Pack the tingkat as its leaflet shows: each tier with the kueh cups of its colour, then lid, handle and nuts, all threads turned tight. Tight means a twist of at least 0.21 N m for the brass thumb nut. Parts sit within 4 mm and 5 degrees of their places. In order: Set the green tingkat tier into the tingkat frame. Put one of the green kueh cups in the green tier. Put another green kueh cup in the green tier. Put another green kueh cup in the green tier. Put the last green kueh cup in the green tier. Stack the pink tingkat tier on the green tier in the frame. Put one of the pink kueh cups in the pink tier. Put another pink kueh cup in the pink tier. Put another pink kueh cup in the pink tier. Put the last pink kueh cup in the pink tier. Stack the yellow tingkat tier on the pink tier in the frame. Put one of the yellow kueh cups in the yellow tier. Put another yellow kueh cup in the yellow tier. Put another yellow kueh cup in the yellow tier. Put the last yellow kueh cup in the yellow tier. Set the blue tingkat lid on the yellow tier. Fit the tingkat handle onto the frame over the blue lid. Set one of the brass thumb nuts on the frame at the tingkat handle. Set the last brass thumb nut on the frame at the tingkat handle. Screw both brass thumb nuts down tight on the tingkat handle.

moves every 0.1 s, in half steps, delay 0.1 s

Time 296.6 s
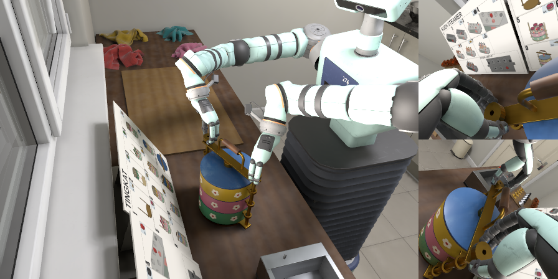C538 R506643435500600500545500411024t513519604i518556605m504555606e530613516 L536643397500600500536500593024t513483605i518446606m504446605e595571372

R502496503498514501500t501516496i500492497m500496498 L504496505500512500500t501491498i500506498m500501499
R502496503500528500500 L502496503500526500500t501487497i499510497m500503498
R502496503500556500500i499491498m500495499 L502496503500556500500t501485496i499512496m500505498
R504496502501584502500t502514497 L502498503500582500500i499513496
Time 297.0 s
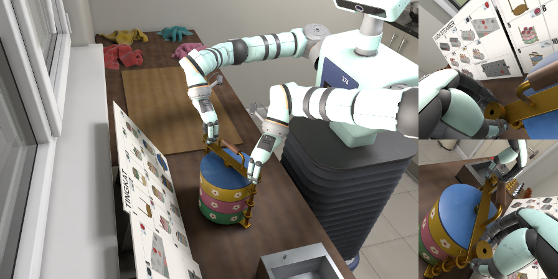C538 R506643435500600500529501404021t512521604i518555605m503555605e529614519 L536643398500600500551500586022t513480604i518446606m503446605e597573369

R504496502500596500500 L504496502500592500500
R503496500497598500500 L504496502500594500500t500487497
R503498500498600501500 L504496502500596500500t499487497e569524471
R503498500500600500500 L504496502500598500500
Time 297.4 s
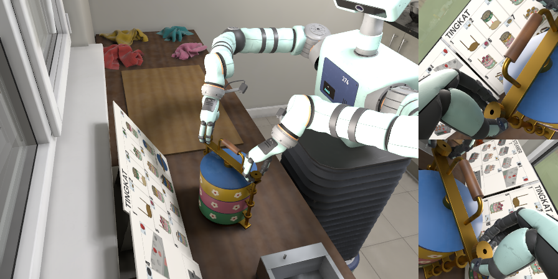C538 R506643435500600500459500409021t512521604i518555606m503555606e526608529 L536643398501600499594500533021t515480604i518446606m503447605e612581359

R503496500500600500500 L504496499503596500500
R501498502500600500500t504514496 L504498499503596500500t498488497
R501498502501600502500 L504498499501594502500
R503498500501594502500 L502496499501588502500
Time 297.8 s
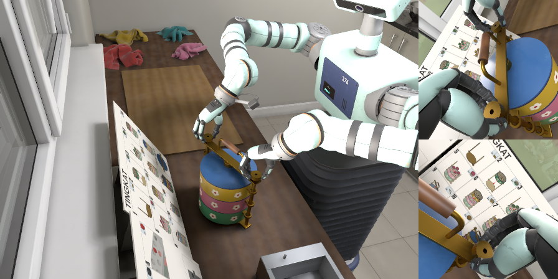C538 R506643435500600500407500462021t512522604i518556606m503555606e529596521 L536643398501600499592499462020t514479604i518445606m503447605e621585356

R503496500501560502500 L502496499503556500500
Lt497488497i500513496m501504498
L500496500500502500500
hold
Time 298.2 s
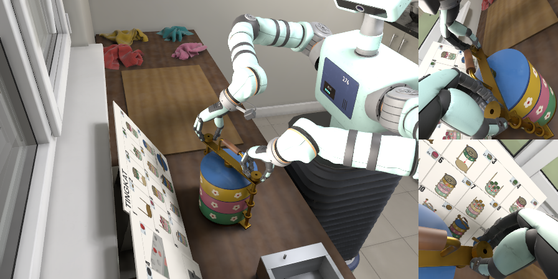C538 R506643435499600500400499497021t513522604i518555606m503555606e533591510 L536643398500600500574500433021t514479604i518446606m503446605e620587355

hold
Rt502512497i499492497m500496498 Lt498490498i498511497
R501498502502500499500t501505499i500497499m500498499 L503496500500498497500t499496499i499505498m500502499
Rt500499500i500501500m500501500 Lt500501500i500499500m500499500
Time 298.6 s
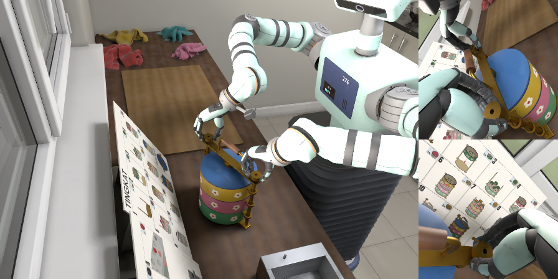C538 R506643435499600500400500497021t513521604i517555605m503555605e534591510 L536643398500600500575500433021t513479604i519446606m503446605e620587355

R501498502502496499500i500501500 L502496499499496498500
R504496502500486500500t500499500i500502500m500502500 L503496500500486500500t500502500i500499500m500499500
R504496502500472500500t500498500i500503500m500503500 L503496500500472500500t500503500i500499500m500498500
R502498503499444498500t500496500i500505500m500506500 L502498503499444498500t500505500i500497499m500495500
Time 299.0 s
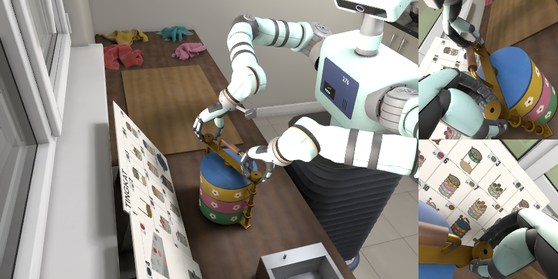C538 R506643434500600501401500489025t512519605i518557605m503557606e533591511 L536643397500600500580500439025t513481604i519442607m503444605e620587355

R502498503499416498500t500496500i500506500m501508500 L502498503499418498500t500505500i499492499m500493500
R502496506499402498500m501505500 L501496504500408500500t500502500i499493499m500494500
R502496506499400498500i500502500 L499496506500404500500i499496499m500497500e469478512
R501496504497400500500 L500496503498404501500i499501500
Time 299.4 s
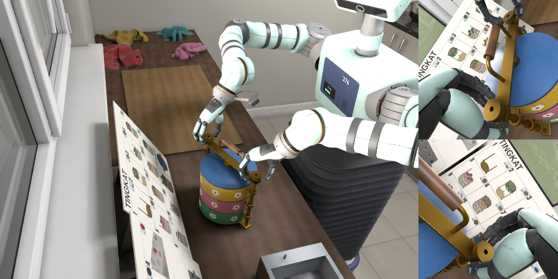C538 R506643435501600501426502432036t512515604i518563606m504564606e528599523 L537644398502600500600498496037t513485604i519435605m503437605e621584356

R500498503497400500500m500499500 L498496501498404501500
R500498503499400498500 L501496502498404501500
R501498504499400498500 L501496502498404501500
R502496503497398500500 L501498502499402498500e414456559
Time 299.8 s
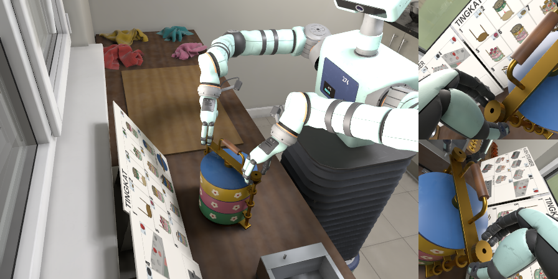C538 R506643435501600502493502400036t512515604i518563606m504563606e527610527 L536643398500600501577500563036t513485604i518437606m503436605e609579361

R502496503497406500500 L502498503499410498500
R504498505498442501500 L502494503497444500500
Rt500501500
R504496502501498502500 L504496502499496498500
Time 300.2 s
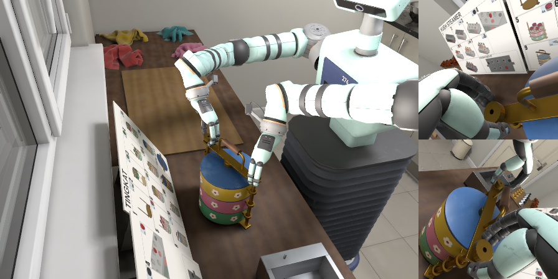C538 R506643435501600500546500411036t512515604i518563606m504563606e529613516 L536643398500600500536500593036t513485604i518437606m503436605e595570372

hold
R502496503500500500500
hold
Rt500503500i500497500m500497500 Lt500497500i500504500m500503500
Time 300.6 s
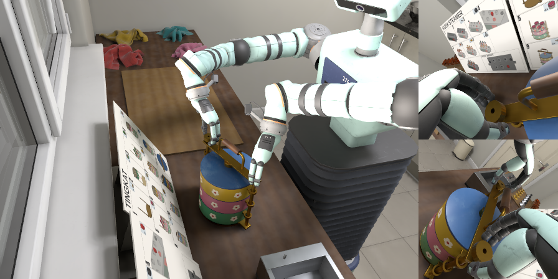C538 R506643435501600500546500411035t512516605i518563606m504563606e530613516 L536643397500600500535500594036t513485604i518437606m503436605e595570373

Rt500505500i500494500m500494500 L500498503t500495500i500506500m500505500
R504496502498502501500 L500498503501502502500i500506500m500505500
Rt500505500i500494500m500494500 L501498502t499496500i500506500m500505500
Rt500499500i500494500m500494500 L503496500500502500500t499496500i500506500m500505500
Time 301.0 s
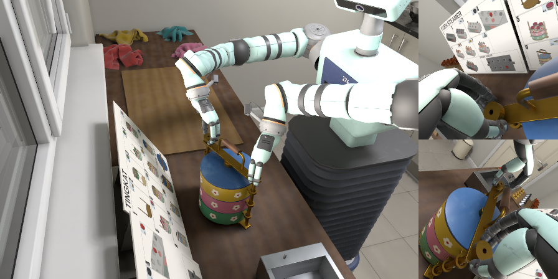C538 R506643435500600500546500411026t512519605i518558606m504558606e529613516 L536643398500600500536500593026t513481604i518443606m503441605e595570372

Rt500499500i500494500m500494500 L501496502t500501500i500506500m500505500
R502496503500502500500t501504499i500497499m500499499 Li500501500m500505500
Rt501511498i500495498m500498498 L502498503500502500500t500498500i500503499m500501500
R501498504500504500500t502517496i500493497m500497498 L504498505500504500500t500491498i500506498m500501499
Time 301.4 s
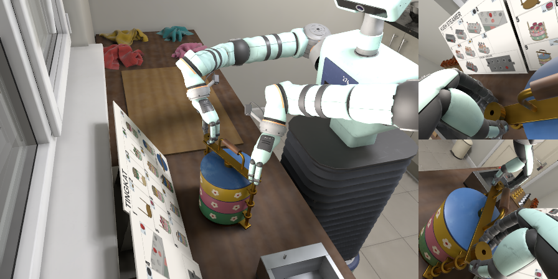C538 R507643435500600500545500411023t512519605i518555606m504555606e529613516 L536643397500600500536500593024t513482605i518446606m503446606e595570372

R501496504500512500500i499492497m500496498 L502496503500512500500t500486497i500509497m500502498
R502496503500526500500i499491497m500495498 L502496503500526500500t500488497
R504496502501554502500 L502498503500552500500m500503499
R504496502501580502500 L502496503500576500500
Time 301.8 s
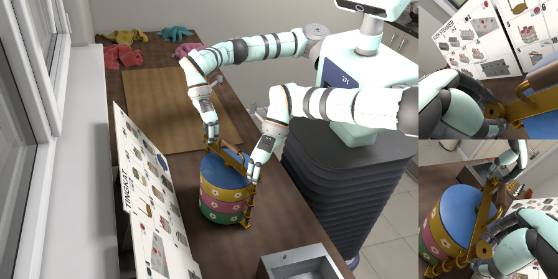C538 R506643435500600501530500405021t512521604i518556605m503555605e529613519 L536644398501600500551500586021t513479604i519446606m503446605e597572370

R503496500498590501500 L504496502501586502500t501487497i499510497m501504499
R503496500497592500500 L504498502501588502500t501486497i499511497
R504496502499592498500 L504496502500590500500
R503496500499592498500 L503496500500590500500
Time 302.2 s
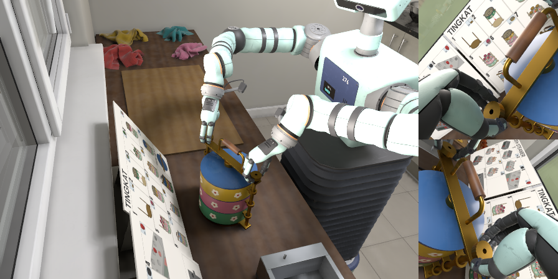C538 R506643435500600500463500407021t512521604i518555605m503555605e526608529 L536644398501600500593499538021t514479604i519446606m504446605e611580359

R501496502500594500500 L503498500501588502500m500505498
R501496502500594500500 L503498500501588502500
R501498502500592500500 L503498500501588502500
R501496502501586502500 L502496499501582502500
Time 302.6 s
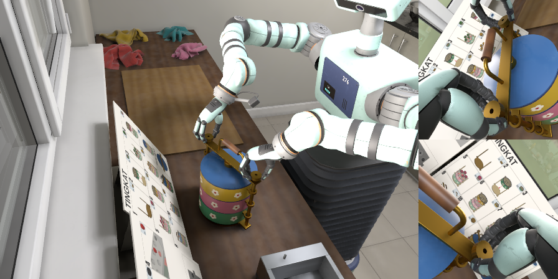C538 R506643435501600500412500453021t512521604i518555605m503555605e528597523 L536644398501600499596499471020t514478604i519445606m503446605e621585356

R501496502501554502500 L500496500503550500500e490504500
R503496500501520502500 L501496502503518500500
Lt498487497i498513496
Rt502510498i500494499m500496499
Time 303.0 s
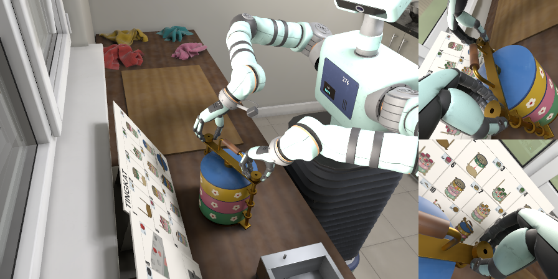C538 R506643435499600500401499484021t512521604i518555605m503555605e532591514 L536644398499600500582501443020t515479605i519445606m503446605e621586355

Rt502507498i500495499m500497499 Lt498490498i499510497m500503499
Rt500503500i500498500m500499500 L503496500499498498500t500497499i500503499m500501499
R502496503500498497500t500499500i499500500m500501500 Lt501500500i501499500m500499500
Rt500499500i500501500 L504496502500498497500t500501500i500499500m500499500
R502498503500498500500t500499500i500502500m500502500 L504496502500496497500t500502500i500499500m500498500
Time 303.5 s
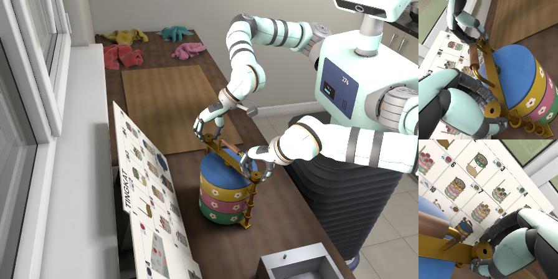C538 R506643435500600500401500483024t512520605i518556606m503556606e532591514 L536643398500600500582500443022t515479605i519444606m503445605e621586355

R502496503500488500500t500498500i500502500m500502500 L502496503500486500500t500503500i500499500m500498500
R502496503500472500500t501495500i500505500m500506500 L502496503500472500500t500506500i500494499m500495500
R502498503500446500500t501496500 L502498503499448498500t499505500i499492499m500494500
R504498505500420500500t501498500i500504500 L501498504499424498500t498502500i499494499
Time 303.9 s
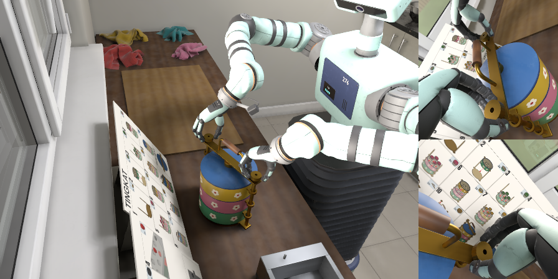C538 R506643435501600500404501473029t512518605i518559606m503559606e531593516 L537643397501600500588500453029t515482605i519441606m503442605e622585355

R502498506497408500500 L499496506500414500500i499498500
R499496506497408500500 L499496506498410501500i500501500
R501496504499408498500 L500496503498410501500i500502500
R502498503499406498500 L501496502498410501500e434470529
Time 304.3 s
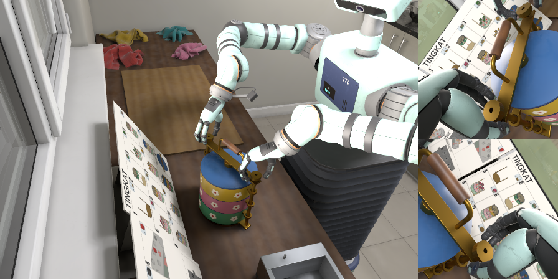C538 R506643435500600501440501420035t512516605i518563606m503563606e527602528 L537644398501600500599499513036t513485605i518435606m503437605e618582357

R501498502498406501500 L501498502500410500500
R501498504498406501500 L501498502499410498500
R501498504500406500500 L502496503499410498500
R502498503498414501500 L502496503497416500500
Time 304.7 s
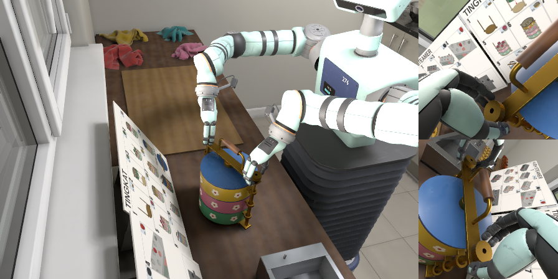C538 R506643435500600501507501400035t512516605i518563606m503563606e527612526 L536644398501600501569499573035t513484605i518437605m503437605e603576365

R504496502497446500500 L502496503497448500500
L502496503499480498500
hold
L504496502500500500500
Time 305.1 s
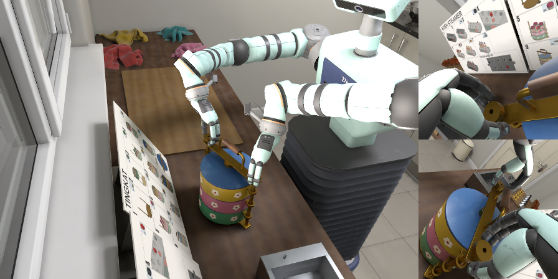C538 R506643435501600500547499412035t512516605i518563606m503563606e529613516 L536643398501600500535500594035t513484605i518437605m503437605e594570373

Rt500504500i500496500m500496500 Lt499497500i500503500m500503500
R502498503501500502500t500506500i500494500m500494500 L503498500t499495500i500505500m500505500
R504498502t500506500i500494500m500494500 L503498500500502500500t500495500i500505500m500505500
R506496501500502503500t500505500i500494500m500494500 Lt500495500i500506500m500505500
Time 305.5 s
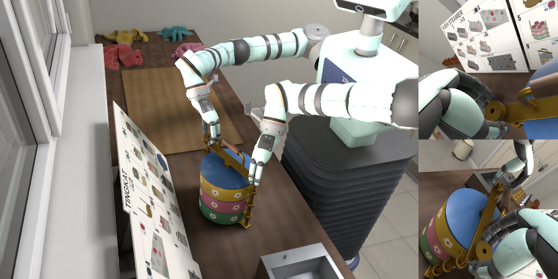C538 R507643435500600500547500412029t513518605i518560606m503560606e529612516 L536643398501600500534500594030t513482605i518439605m503439605e595570373

R504496502t501500500i500494500m500494500 Lt500499500i500506500m500505500
R502498503500502500500i500494500m500494500 L501496502501502502500i500506500m500505500
Rt501505499i500497499m500498499 Li500501500m500505500
Rt501511498i499495498m500498498 Lm500505500
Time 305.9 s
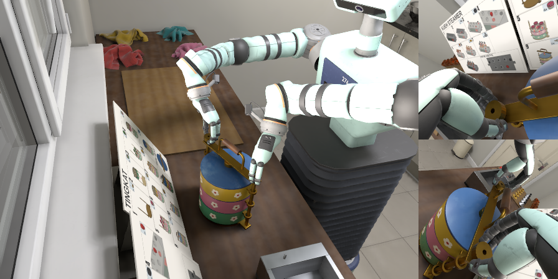C538 R507643435499600500546500411023t513519605i518555606m503555606e529613517 L536643397500600500536500593023t513481605i518444606m503445605e595570372

R501498504500504500500t501517496i499493497m501497498 L501498504499504498500
R502496503500514500500i499492497m501496498 L501498504499512498500t500492498i499507498m500501499
R502496503498526501500i500491497m500495498 L502496503500526500500t501487497i499511497m501503498
R502496503498554501500 L502498503501552502500t501484496i499513496m501505497
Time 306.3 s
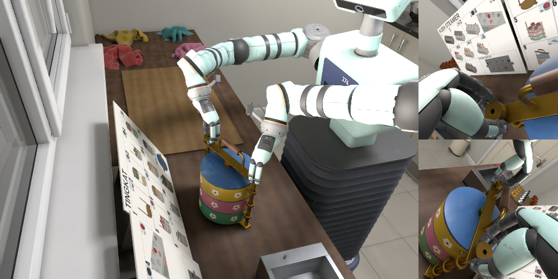C538 R507643435500600501541501409021t512521605i518554605m504555605e529613518 L536643397501600500540500592022t513480605i518444606m503447606e596571371

R501496502500580500500t502515496 L502498503501576502500
R503496500500590500500 L502496503500586500500
R504496502498592501500 L502496503500588500500t501486496e569530461
R502496503497592500500 L505496503501588502500
